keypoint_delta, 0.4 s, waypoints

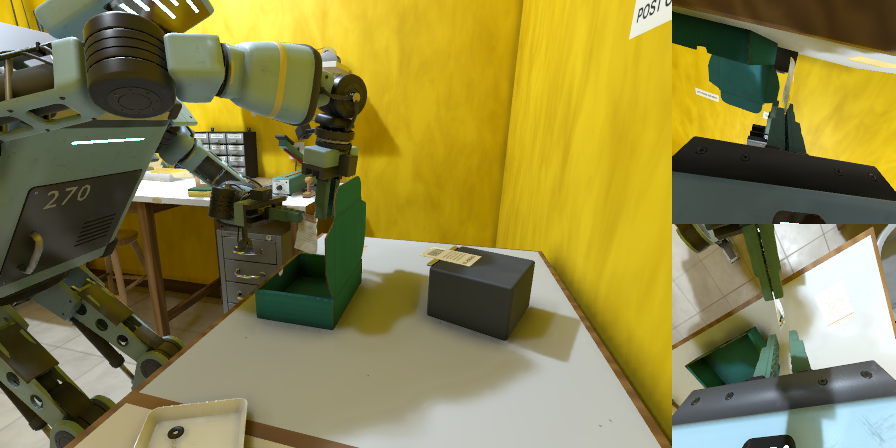R -21 160 682, -13 99 9, 53 -1 85, 16. L -77 179 717, 84 1 -54, 54 0 84, 2. Base. Camera 1028, 0 26 96, 100 0 0

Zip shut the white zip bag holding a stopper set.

R477491516512503493512503493 L500500500497500496502500504 B500500500
